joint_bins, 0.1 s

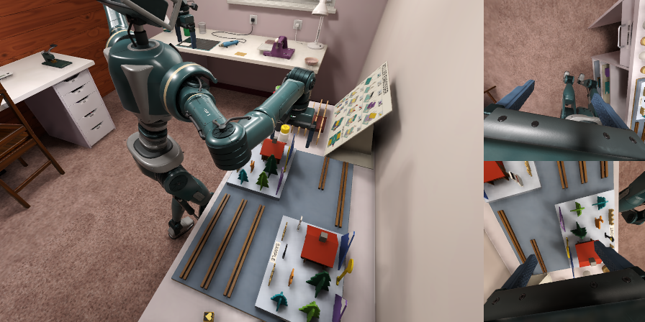R joints 73 114 -63 123 -78 96 166, 240 -482 1093, 0 -1 -100, -42 91 0, 110. L joints -18 129 42 119 131 -86 49, 338 244 1201, 0 0 -100, 0 -100 0, 110. Torso joints 449. Base. Camera -296 -812 1601, 49 51 -71, 73 -69 0

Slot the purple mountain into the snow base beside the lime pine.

done
